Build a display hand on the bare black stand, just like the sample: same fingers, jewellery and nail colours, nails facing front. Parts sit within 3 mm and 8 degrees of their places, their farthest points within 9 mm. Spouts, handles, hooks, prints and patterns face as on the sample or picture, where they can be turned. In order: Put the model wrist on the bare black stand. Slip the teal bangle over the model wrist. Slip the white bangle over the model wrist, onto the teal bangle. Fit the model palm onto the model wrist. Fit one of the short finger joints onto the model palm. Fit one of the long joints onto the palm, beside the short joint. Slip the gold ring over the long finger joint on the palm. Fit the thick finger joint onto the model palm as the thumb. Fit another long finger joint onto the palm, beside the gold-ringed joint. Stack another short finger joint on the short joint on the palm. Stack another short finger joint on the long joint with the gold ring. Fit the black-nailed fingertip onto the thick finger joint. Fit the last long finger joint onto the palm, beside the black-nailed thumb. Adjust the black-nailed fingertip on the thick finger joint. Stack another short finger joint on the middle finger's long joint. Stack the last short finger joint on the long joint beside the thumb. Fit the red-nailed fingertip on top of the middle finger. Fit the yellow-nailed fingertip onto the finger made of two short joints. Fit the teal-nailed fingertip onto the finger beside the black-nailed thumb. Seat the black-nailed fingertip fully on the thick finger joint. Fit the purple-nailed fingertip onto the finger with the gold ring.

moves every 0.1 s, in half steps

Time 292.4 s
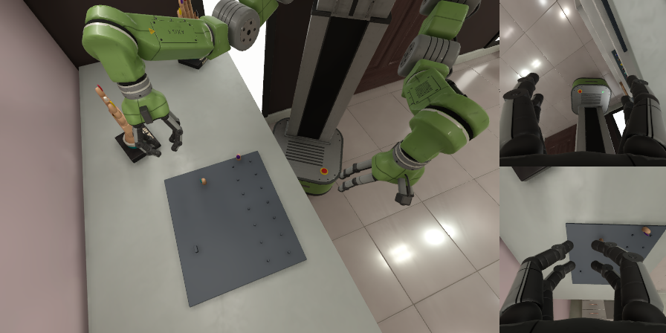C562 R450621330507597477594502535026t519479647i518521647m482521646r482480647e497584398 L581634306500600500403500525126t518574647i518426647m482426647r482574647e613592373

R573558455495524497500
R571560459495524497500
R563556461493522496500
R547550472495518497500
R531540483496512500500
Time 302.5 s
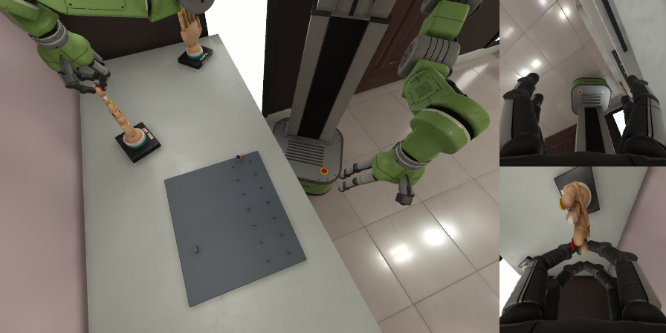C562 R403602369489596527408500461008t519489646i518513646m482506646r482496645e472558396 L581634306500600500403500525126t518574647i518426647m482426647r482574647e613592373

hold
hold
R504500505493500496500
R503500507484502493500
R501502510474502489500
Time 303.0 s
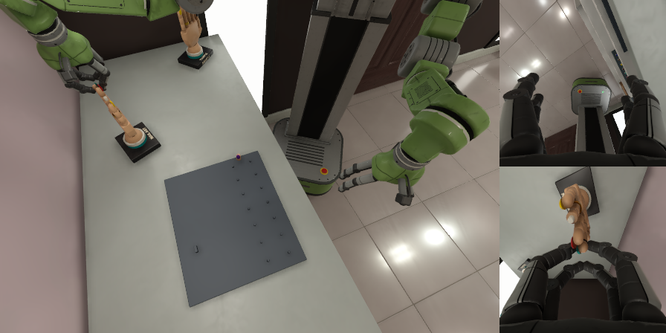C562 R403602369491597522408500461008t519489646i518513646m482506646r482496645e471559398 L581634306500600500403500525126t518574647i518426647m482426647r482574647e613592373

R503502511469502486500
R502504513467504485500
R501504510466504487500
R502504508474502489500
R503502507484502493500
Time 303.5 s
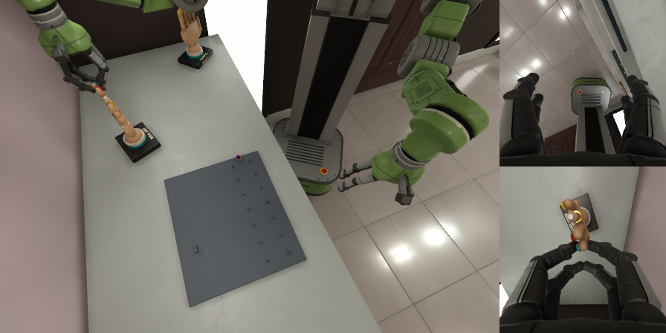C562 R402604371503600494407501464008t519489646i518513646m482506646r482496645e467563407 L581634306500600500403500525126t518574647i518426647m482426647r482574647e613592373

R502500504490500497500
hold
R503498502500500500500
hold
hold
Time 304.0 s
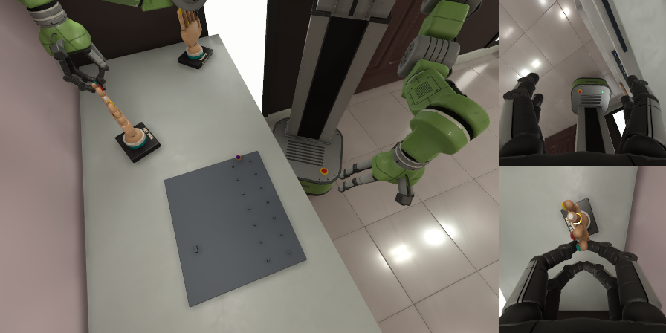C562 R402604371505599490407501464008t519489646i518513646m482506646r482496645e467563408 L581634306500600500403500525126t518574647i518426647m482426647r482574647e613592373

Rt500507497i500490496m500491496r500509496
Rt500499500i500499500m500499500r500501500
Ri500501500m500501500r500499500
Rt500499500i500502500m500501500r500498500
Rt500498500i500502500m500502500
Rt500497500i500502500m500502500r500498500
Rt500492500i500508500m500510500r500488500
Rt500494500i500507500m500510500r500488500
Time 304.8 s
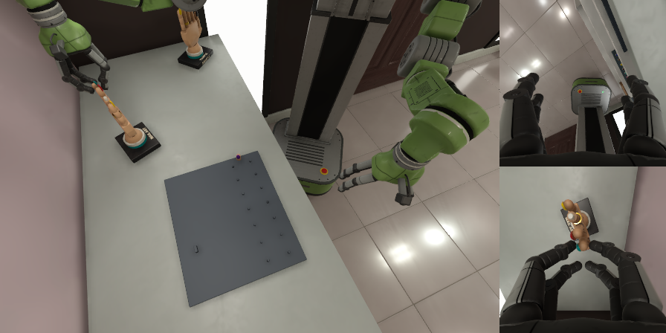C562 R402604371505599491407501464021t519482647i518519646m482513646r482488646e467563408 L581634306500600500403500525126t518574647i518426647m482426647r482574647e613592373

Ri500504500m500509500r500489500
Ri500500501
R506496501503500502500r500497501
R504494500509498505500
R505490499516496507500i500499500
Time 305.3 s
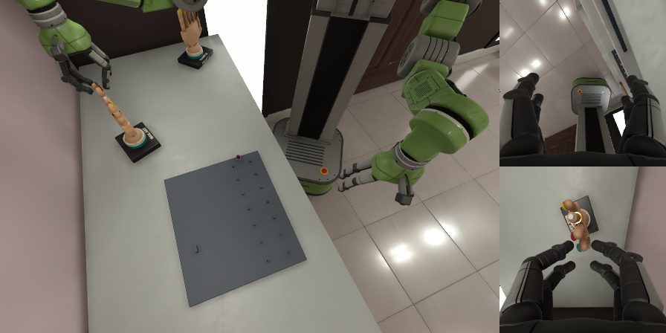C562 R402603370503600495407501463025t519480647i518521647m482520646r482480647e467563407 L581634306500600500403500525126t518574647i518426647m482426647r482574647e613592373

R507488497523496512500
R508488495525494513500
R507488497526494511500
R504488498523496509500
R505492499516498507500
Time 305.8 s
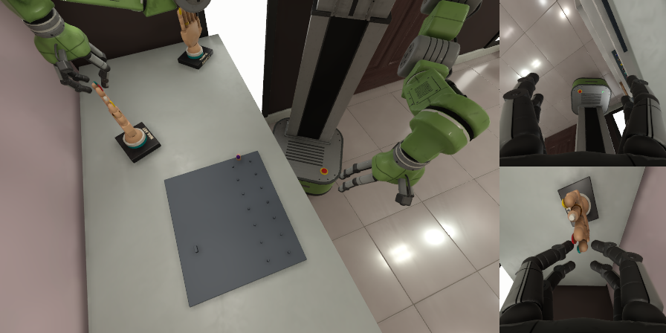C562 R402601369493598516409500459025t519480647i518521647m482520646r482480647e470559400 L581634306500600500403500525126t518574647i518426647m482426647r482574647e613592373

R505494503510498506500
hold
hold
R503498502
hold
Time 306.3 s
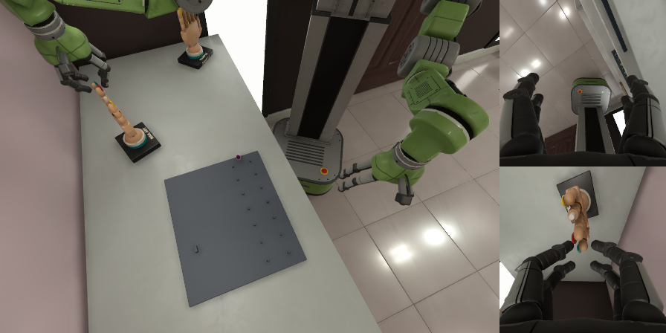C562 R402601370491598519409500459025t519480647i518521647m482520646r482480647e471559398 L581634306500600500403500525126t518574647i518426647m482426647r482574647e613592373

hold
hold
R503498502t500505500i500494500m500496500r500506500
R503500502
Rt500505500i500494500m500496500r500506500
Rt500505500i500494499m500496500r500506499
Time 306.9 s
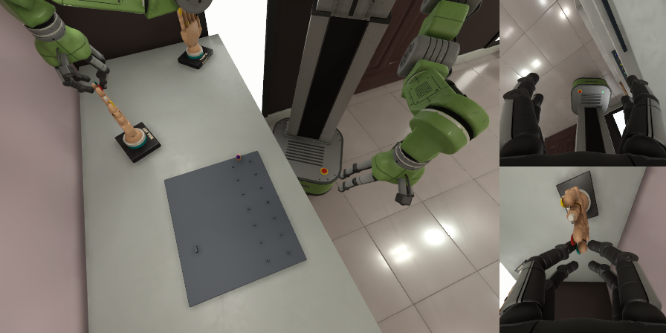C562 R402601369492598519409500459014t519485647i518515647m482516646r482485647e471559398 L581634306500600500403500525126t518574647i518426647m482426647r482574647e613592373

R503496502t500505500i500494500m500496500r500506500
Rt500503500i500497500m500496500r500506500
Rt500500499i500500499m500496500r500505500
Rt500499499i500500499m500496500r500506500
Rm500496500
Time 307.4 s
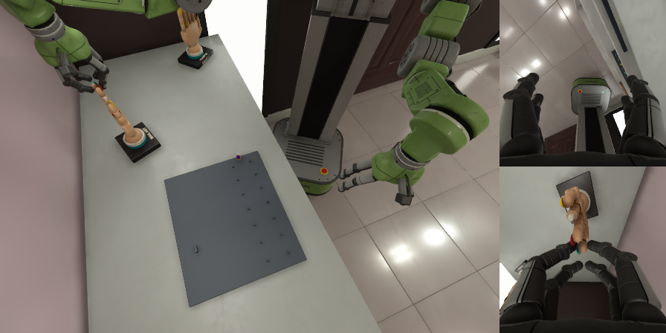C562 R402601369491598519409500459013t519485647i518514647m482510646r482493647e471559398 L581634306500600500403500525126t518574647i518426647m482426647r482574647e613592373

Rm500496500
R504498505494500499500m500496500
R504498509488500497500m500495500
R503498511480500498500t500503499i500494498m500495498r500507497
R505500512477500496500t500509497i500487495m500488494r500514493
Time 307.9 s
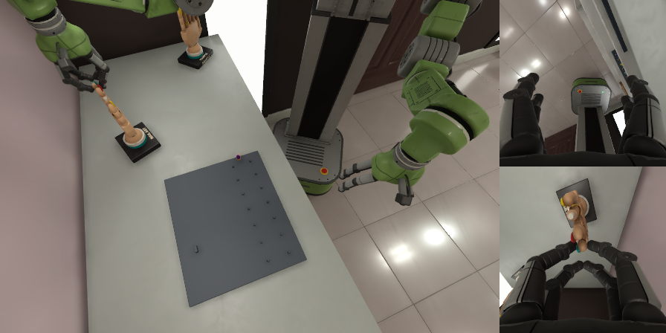C562 R402602370493599509409497459012t519486646i518513647m482507647r482495647e470562401 L581634306500600500403500525126t518574647i518426647m482426647r482574647e613592373

R503500511480500498500t500513495i500480491m500482490r500521489
R503500507485500498500t500513494i500481491m500482490r500521489
R506500501t500513494i500481491m500481490r500521489
R507500500
hold
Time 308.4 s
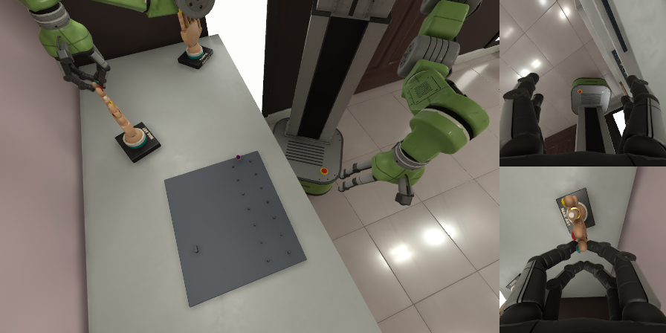C562 R402602370494600500409495459009t519487646i518512646m482507646r482496646e470565405 L581634306500600500403500525126t518574647i518426647m482426647r482574647e613592373

R504500500
hold
hold
hold
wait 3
R502500504
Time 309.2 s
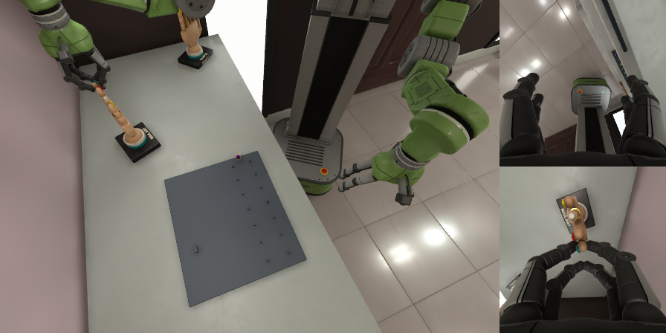C562 R402602370494600500409495459008t519488646i518512646m482507646r482496647e470565405 L581634306500600500403500525126t518574647i518426647m482426647r482574647e613592373

R501500505
R503500507
R503500507
hold
hold
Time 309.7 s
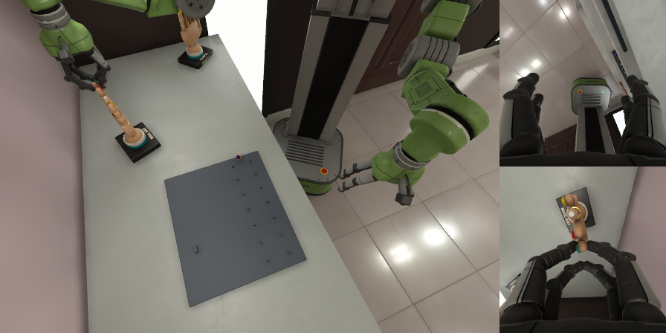C562 R402602371494600500409495459008t519488646i518512646m482507646r482496647e470565405 L581634306500600500403500525126t518574647i518426647m482426647r482574647e613592373

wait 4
R502498504
R502496504498500499500
R501498505490500497500
R500498507482500492500
R501500510475500487500
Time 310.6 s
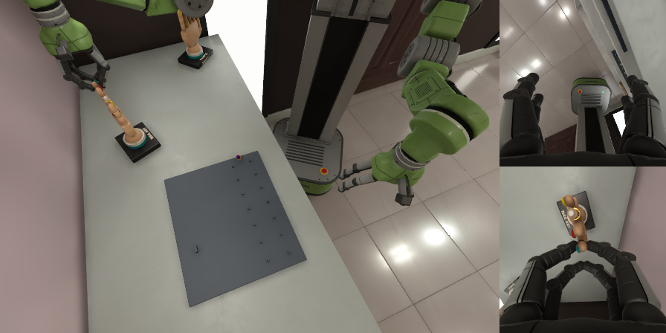C562 R402603371498600494409495459008t519488646i518512646m482507646r482496647e469566408 L581634306500600500403500525126t518574647i518426647m482426647r482574647e613592373

R501502510471500485500
R500500507476500490500
R501500505484500493500
R503498502490500497500
hold
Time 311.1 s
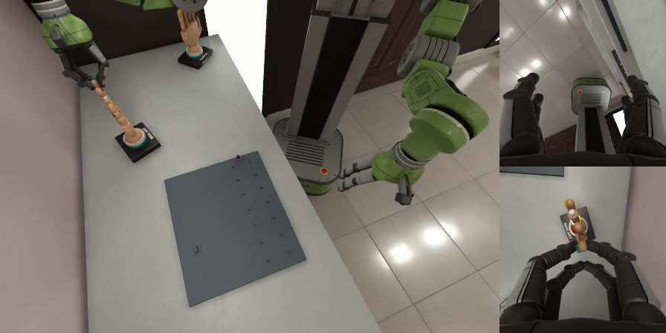C562 R401603372506597476408496460008t519488646i518512646m482507646r482496647e466566414 L581634306500600500403500525126t518574647i518426647m482426647r482574647e613592373

hold
hold
hold
hold
hold
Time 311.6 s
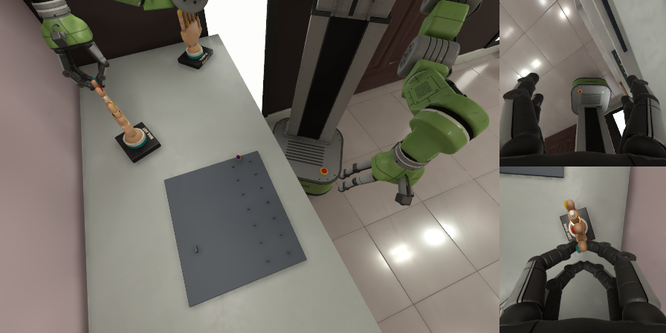C562 R401603372506597476408496460008t519488646i518512646m482507646r482496647e466567414 L581634306500600500403500525126t518574647i518426647m482426647r482574647e613592373

R503498502
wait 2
Rt500506497i500490496m500490495r500511495
Rt500499500i500499500m500499500r500501500
Ri500501500m500501500r500499500
Rt500499500i500502500m500501500r500498500
Rt500498500i500502500m500502500
Rt500498500i500502500m500502500r500498500
Rt500492500i500508500m500511500r500488500
Ri500506500m500511500r500485500
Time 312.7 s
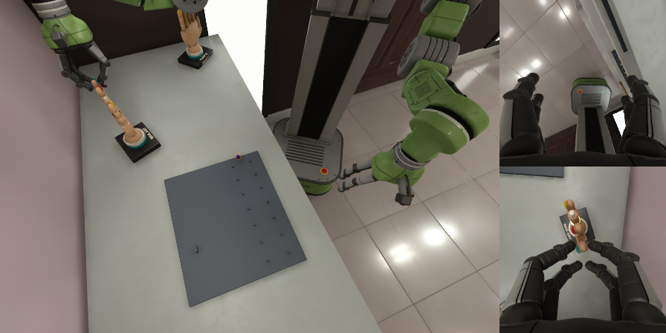C562 R401604372506597476408496460021t519481646i518518646m482514647r482489647e466567414 L581634306500600500403500525126t518574647i518426647m482426647r482574647e613592373

Rt500496501
hold
R503498502506500501500m500502500
R504498500515502502500
R505498499525504505500
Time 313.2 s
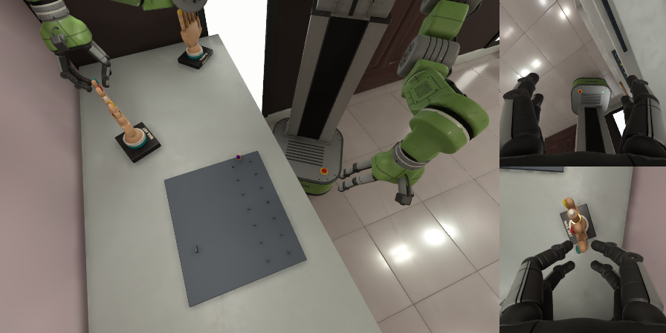C562 R401604372505598483408498461026t519479647i518521646m482521647r482479647e466565412 L581634306500600500403500525126t518574647i518426647m482426647r482574647e613592373

R505500499533506508500
R508506495536506510500
R508512495537508513500
R507516497532506512500
R507510497522504511500
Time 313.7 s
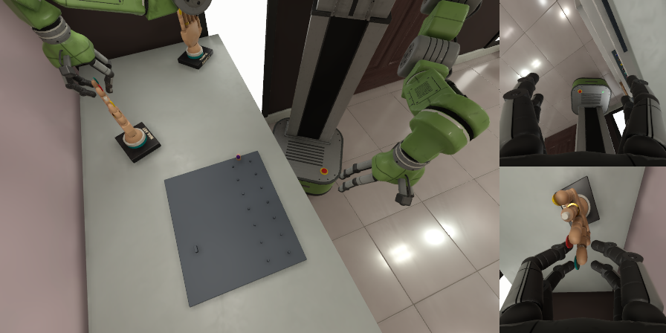C562 R402607371496599513406501466026t519479647i518521646m482521647r482479647e469562402 L581634306500600500403500525126t518574647i518426647m482426647r482574647e613592373

R504504500512502507500
R505502503
R505498503502500501500
hold
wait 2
R505498503t500506500i500495500m500495500r500506500
